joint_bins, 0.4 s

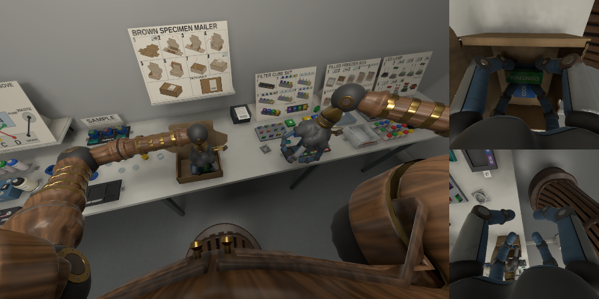R joints 91 95 -96 137 100 -75 -91, 416 -361 209, -5 23 -97, -70 69 20, 60, tips 0 -40 179, 39 0 179, 0 40 179, -40 0 179. L joints 37 65 -102 121 59 -93 133, 513 39 37, 6 0 -100, -67 -74 -4, 67, tips 0 45 178, 41 0 178, 0 -41 178, -40 0 177. Torso joints 382. Base. Head -8 56. Camera 106 -12 765, 56 -8 -83, -14 -99 0

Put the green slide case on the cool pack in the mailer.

128 128 128 128 128 128 128 78 128 128 128 128 128 128 128 128 128 128 128 128 128 130 133 131 132 124 129 87 128 126 129 128 128 128 128 127 129 126 128 129 128 128 128 128 128 128
